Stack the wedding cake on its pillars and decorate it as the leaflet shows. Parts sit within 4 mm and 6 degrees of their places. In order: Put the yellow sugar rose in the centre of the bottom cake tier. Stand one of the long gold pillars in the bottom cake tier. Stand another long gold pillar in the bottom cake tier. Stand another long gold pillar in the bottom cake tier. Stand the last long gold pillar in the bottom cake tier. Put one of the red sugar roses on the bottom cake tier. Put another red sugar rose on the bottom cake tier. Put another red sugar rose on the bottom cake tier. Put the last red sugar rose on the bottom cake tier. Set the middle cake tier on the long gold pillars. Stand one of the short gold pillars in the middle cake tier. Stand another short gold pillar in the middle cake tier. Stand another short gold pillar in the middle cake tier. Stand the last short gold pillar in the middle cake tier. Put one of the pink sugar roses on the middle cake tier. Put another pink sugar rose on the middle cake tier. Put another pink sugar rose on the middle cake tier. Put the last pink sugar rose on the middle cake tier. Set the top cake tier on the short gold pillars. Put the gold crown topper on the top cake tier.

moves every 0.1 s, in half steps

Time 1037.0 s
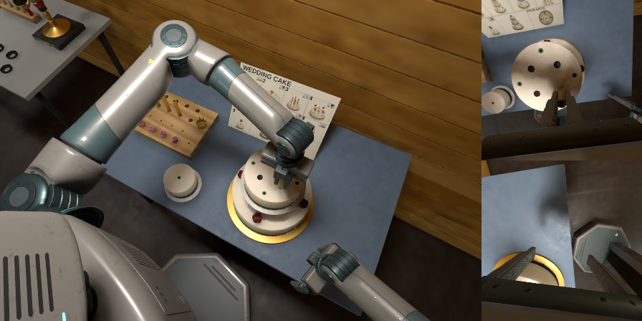C563 R543741272490599510430500428128e589634202 L522701329500600500587500452017e456614379

L497538501
L498524499
L498512499
L497504501
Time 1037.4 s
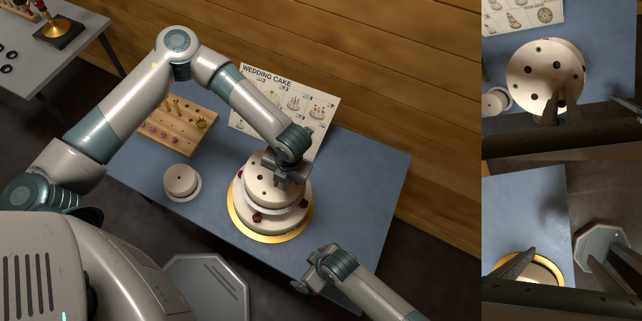C563 R543741272490599510430500428128e589634202 L522705329500600500587500452017e456618379

hold
hold
L497500501500500500513
hold
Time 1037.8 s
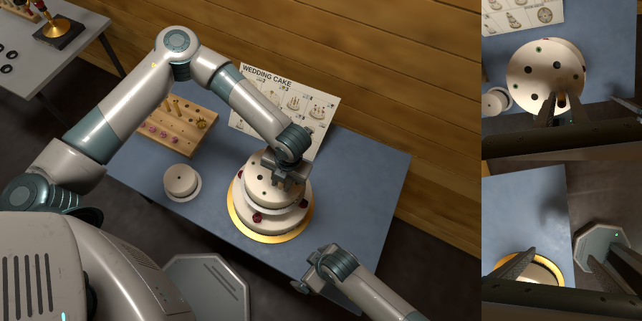C563 R543741272490599510430500428128e589634202 L522706329500600500587500452030e456618379

hold
hold
L496482498
L496454498
L496418500
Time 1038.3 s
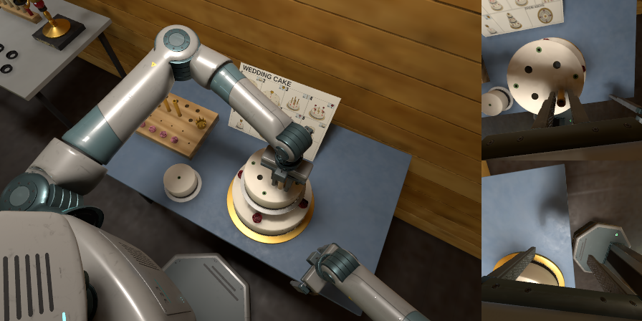C563 R543741272490599510430500428128e589634202 L522704329500600500587500452030e456617379

L494386504e485432499
L480374517e468424506
L460382540
L436418564
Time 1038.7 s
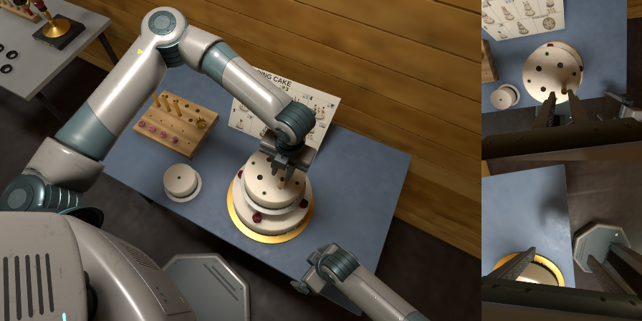C563 R543741272490599510430500428128e589634202 L520685331500600500587500451030e451605380

L416468585
R497498501 L404512597
L401538602e382532557
L401548602e381534549
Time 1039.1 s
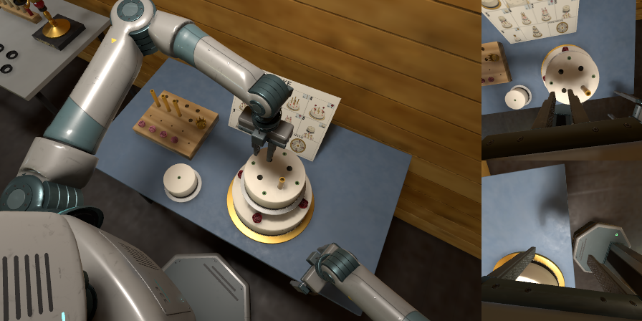C563 R543741272490599510430500428128e589634202 L506683346500600500587500451030e433606389

L401552602e380534542
L402554601
L401554602
L402554601
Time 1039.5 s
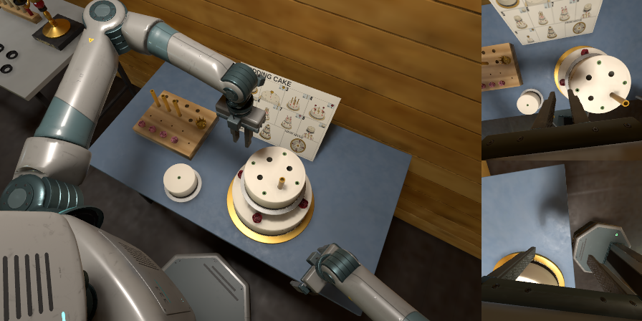C563 R543741272490599510430500428128e589634201 L491692363500600500587500451030e413612396

L401554602
L402554601500500500506e385534509
L404552601
L402552601
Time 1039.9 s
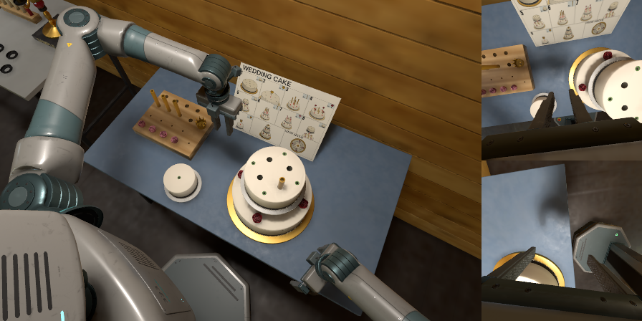C563 R543741272490599510430500428128e589634201 L475701380500600499587499451036e393618398

L404552601
L404552601
L402554601e412526487
L404554601e422524485
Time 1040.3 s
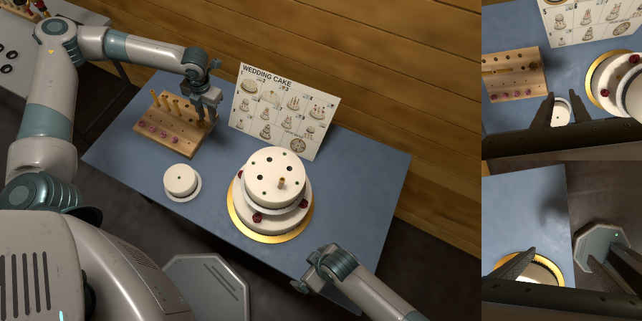C563 R543741272490599510430500428128e589634202 L460710396500600499587499451036e376623396

L404554601e431524485
L404552601e438522484
L404552601
L402552601
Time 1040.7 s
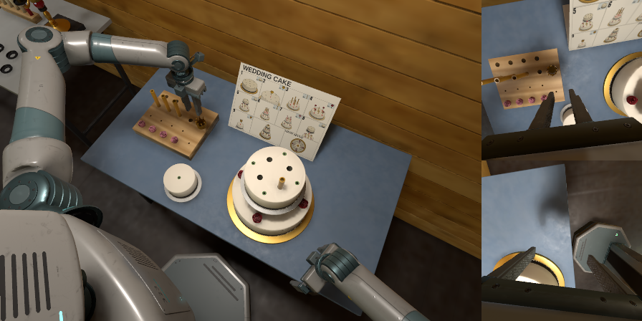C563 R543741272490599510430500428128e589634202 L444719413500600499587499451036e365627394

L403552599
L405552600
L405552600e479518492
L411548592e489514495
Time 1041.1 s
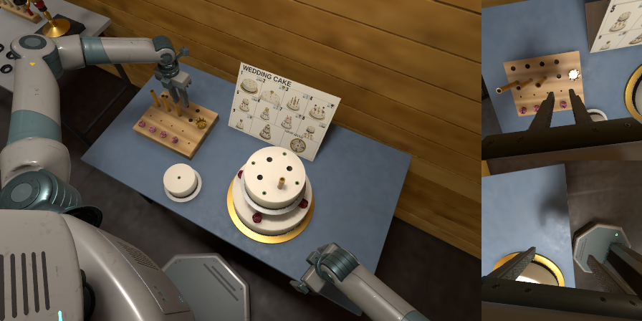C563 R543741272490599510430500428128e589634202 L428728430500600499587499451036e358631392

L424538578
L448526554
L471514530
hold
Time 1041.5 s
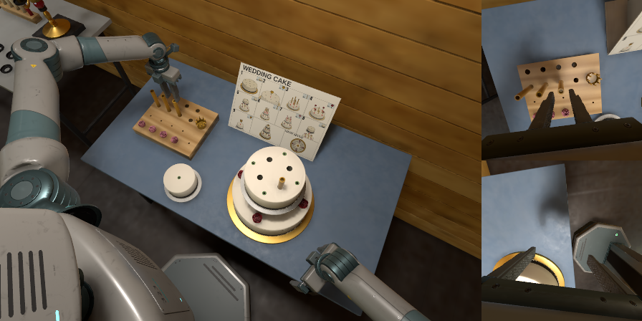C563 R543741272490599510430500428128e589634202 L418734441500600499587499452036e357632391

hold
hold
hold
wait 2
L503496495
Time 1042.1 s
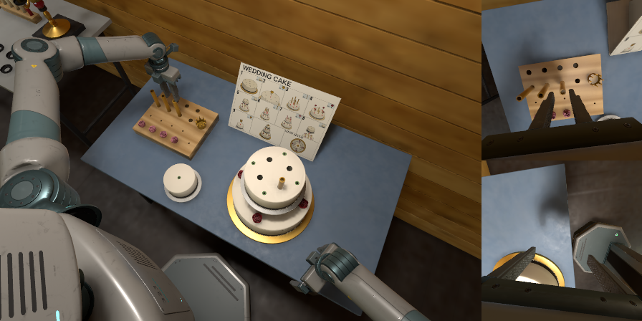C563 R543741272490599510430500428128e589634202 L418734441500600500587500452036e358633391

L504496493
hold
hold
hold
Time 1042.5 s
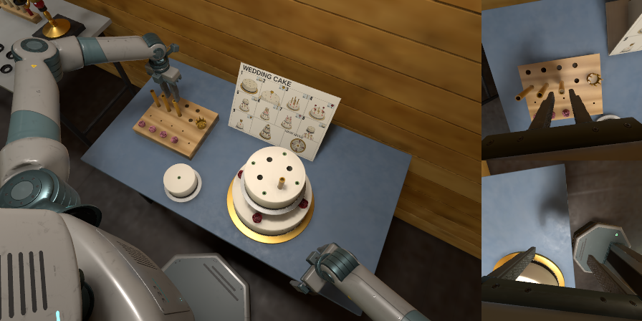C563 R543741272490599510430500428128e589634202 L419734441500600500587500451036e357633391

L499518497
L500542496
L500566496
L499574497
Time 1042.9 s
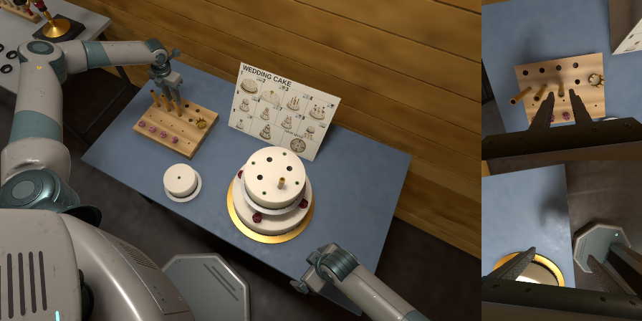C563 R543741272490599510430500428128e589634202 L419741441500600500587500452036e359635392

L498566499
L499552497
L499532497
L499518497
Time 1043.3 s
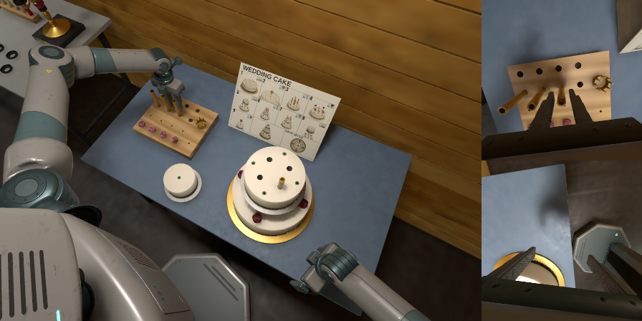C563 R543741272490599510430500428128e589634202 L418750441500600500587500451036e362639392

hold
L501502498
hold
L499498497500500500476
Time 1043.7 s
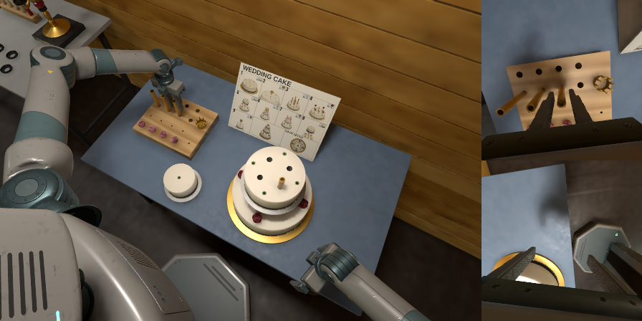C563 R543741272490599510430500428128e589634202 L419751441500600500587500452034e363640392

L499498497
hold
L499498497502500501492
hold
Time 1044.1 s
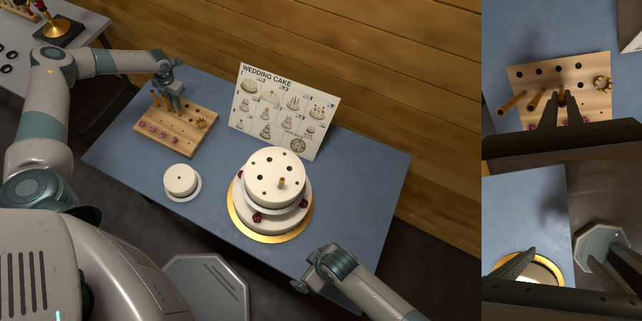C563 R543741272490599510430500428128e589634202 L418751441500600500587500451017e363640392

hold
L499498497500500500500
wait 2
L499472497
L499442497e487470498
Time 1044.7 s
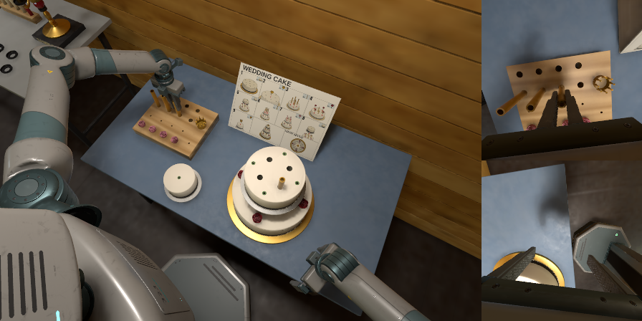C563 R543741272490599510430500428128e589634202 L418750441500600500587500451017e362640392

L504402497
L507378490
L526372475
L544380457
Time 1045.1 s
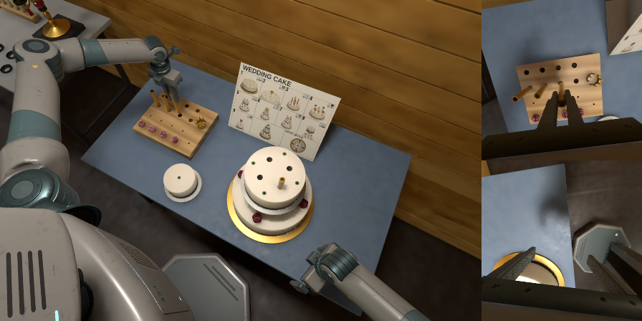C563 R543741272490599510430500428128e589634202 L420733440500600500588500452017e357632391

L569400439
L585420424e526472511
L596432416e539474515
L599438411e549476518
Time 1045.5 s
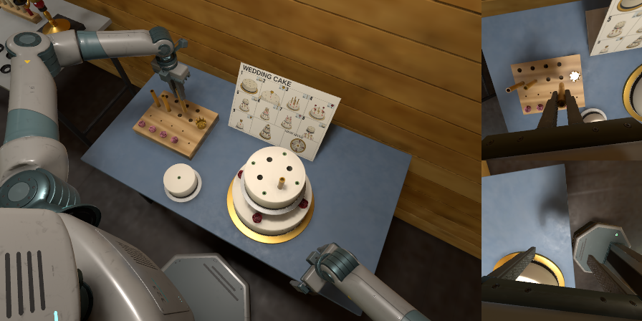C563 R543741272490599510430500428128e589634202 L432719429500600501587500452017e359627392

L599440411e556478517
L599440411e564480519
L599442411e567478518
L600442409e576476518
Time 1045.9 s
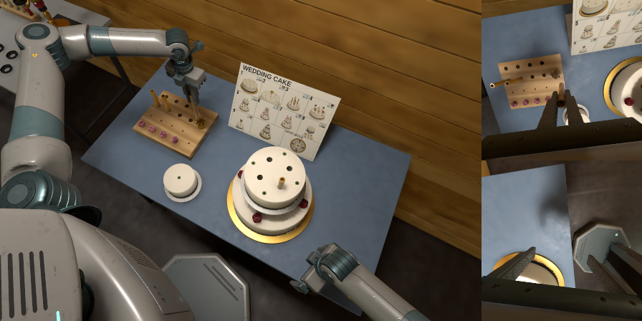C563 R543741272490599510430500428128e589634202 L449709415500600501588500452017e368624395

L601442412e581470517
L599442411
L601440412
L599440411
